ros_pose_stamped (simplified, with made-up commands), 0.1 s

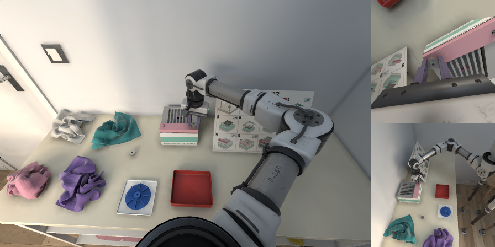R 778 -16 137, -1 0 -100, 24 97 0, 27. Base. Head 2 46. Camera 250 3 679, 70 3 -72, 4 -100 0
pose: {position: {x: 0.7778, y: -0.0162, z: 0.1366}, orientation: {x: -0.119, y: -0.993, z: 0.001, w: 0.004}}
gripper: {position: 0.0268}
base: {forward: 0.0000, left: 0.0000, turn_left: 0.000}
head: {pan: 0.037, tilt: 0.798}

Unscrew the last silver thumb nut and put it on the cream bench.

pose: {position: {x: 0.7798, y: -0.0160, z: 0.1365}, orientation: {x: 0.158, y: -0.987, z: -0.003, w: 0.000}}
gripper: {position: 0.0168}
head: {pan: 0.036, tilt: 0.797}
